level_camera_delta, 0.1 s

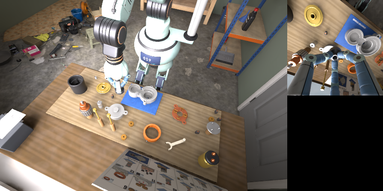R -89 483 381, -1 100 -1, 94 1 -35, 16, tips 0 -15 145, 13 8 145, -15 7 145. Base. Camera 1438, 3 82 57, 100 -4 0

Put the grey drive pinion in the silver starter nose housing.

R551500508500500499485t499511495i489494494m514491491
